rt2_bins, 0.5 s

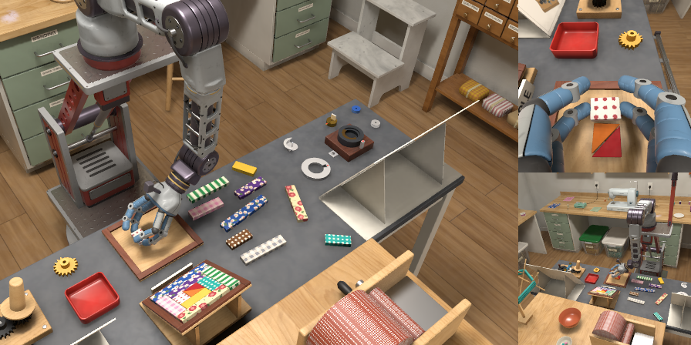R 543 -191 62, 4 -80 -60, -100 -5 -1, 32, tips 18 -24 146, 18 24 147, -18 26 147, -18 -25 147. Base. Camera 1393 -540 1200, -53 46 -72, 62 78 5

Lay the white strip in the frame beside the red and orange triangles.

0 128 128 127 128 128 125 190 128 128 128 128 128 128 128 127 127 128 128 128 128 128 128
